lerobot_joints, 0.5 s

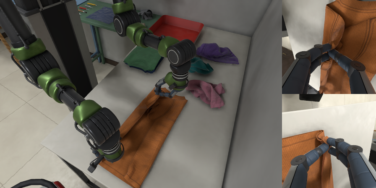R joints 5 8 89 0 -86 168, 470 -270 47, -49 -9 -87, -87 -9 49, 0, tips 0 -9 145, 12 4 147, -12 5 147. L joints -16 16 87 -2 -93 -157, 494 76 95, -50 -9 -86, 86 9 -51, 0, tips 0 7 146, 12 -4 148, -12 -5 147. Torso joints 696. Base. Camera 734 -367 659, -41 51 -76, 78 62 0
{"right_j1.pos": 4.8, "right_j2.pos": 8.3, "right_j3.pos": 88.8, "right_j4.pos": 0.5, "right_j5.pos": -86.4, "right_j6.pos": 168.1, "right_grip.pos": 0, "right_thumb_x.pos": 0.0, "right_thumb_y.pos": -9.0, "right_thumb_z.pos": 145.5, "right_index_x.pos": 11.5, "right_index_y.pos": 3.9, "right_index_z.pos": 147.2, "right_middle_x.pos": -11.5, "right_middle_y.pos": 4.6, "right_middle_z.pos": 146.7, "left_j1.pos": -15.8, "left_j2.pos": 15.8, "left_j3.pos": 86.7, "left_j4.pos": -2.0, "left_j5.pos": -93.0, "left_j6.pos": -157.4, "left_grip.pos": 0, "left_thumb_x.pos": 0.0, "left_thumb_y.pos": 7.3, "left_thumb_z.pos": 146.2, "left_index_x.pos": 11.5, "left_index_y.pos": -4.1, "left_index_z.pos": 147.6, "left_middle_x.pos": -11.5, "left_middle_y.pos": -5.5, "left_middle_z.pos": 147.3, "t1.pos": 695.6, "forward.pos": 0.0, "left.pos": 0.0, "turn_left.pos": 0.0}

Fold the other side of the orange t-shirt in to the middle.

{"right_j1.pos": 3.8, "right_j2.pos": 13.9, "right_j3.pos": 78.6, "right_j4.pos": -1.3, "right_j5.pos": -87.9, "right_j6.pos": 168.9, "right_grip.pos": 0, "right_thumb_x.pos": 0.0, "right_thumb_y.pos": 2.1, "right_thumb_z.pos": 140.9, "right_index_x.pos": 11.5, "right_index_y.pos": -6.0, "right_index_z.pos": 142.3, "right_middle_x.pos": -11.5, "right_middle_y.pos": -3.1, "right_middle_z.pos": 143.3, "left_j1.pos": -13.1, "left_j2.pos": 25.4, "left_j3.pos": 64.5, "left_j4.pos": 1.2, "left_j5.pos": -86.3, "left_j6.pos": -159.6, "left_grip.pos": 0, "left_thumb_x.pos": 0.0, "left_thumb_y.pos": -6.3, "left_thumb_z.pos": 140.1, "left_index_x.pos": 11.5, "left_index_y.pos": 6.6, "left_index_z.pos": 142.8, "left_middle_x.pos": -11.5, "left_middle_y.pos": 5.1, "left_middle_z.pos": 143.1, "t1.pos": 695.6, "forward.pos": 0.1, "left.pos": 0.0, "turn_left.pos": 0.0}
